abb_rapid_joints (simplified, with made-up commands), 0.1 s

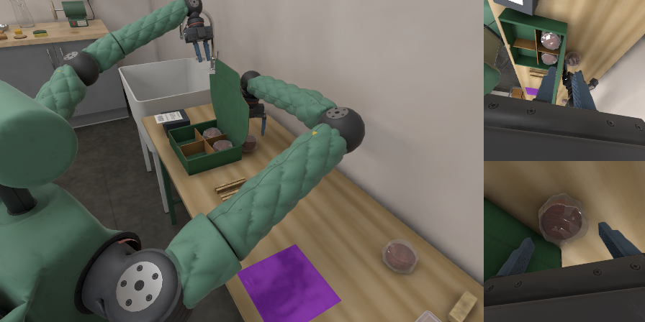R joints 109 27 -109 84 -68 90 29, 850 -101 77, -16 -7 -98, 40 -92 0, 102. L joints 106 25 -83 53 122 -109 -88, 945 161 317, -25 -38 -89, 80 -60 3, 26. Torso joints 451. Base. Camera -87 -479 702, 73 31 -61, 42 -91 3
T_ROB_R: MoveAbsJ [109.1,27.4,-109.3,84.3,-67.6,90.4,29.2], v10, fine, tool0;
T_ROB_R: g_MoveTo 102.1;
T_ROB_L: MoveAbsJ [105.9,25.1,-83.0,53.0,121.9,-108.8,-88.2], v10, fine, tool0;
T_ROB_L: g_MoveTo 26.4;
Set_torso [451.4];
Set_base [0.0,0.0,0.0];

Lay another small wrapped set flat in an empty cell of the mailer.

T_ROB_R: MoveAbsJ [108.8,27.3,-109.4,84.3,-67.8,90.1,29.2], v20, fine, tool0;
T_ROB_L: MoveAbsJ [105.9,25.0,-83.0,52.8,121.9,-108.8,-88.2], v10, fine, tool0;
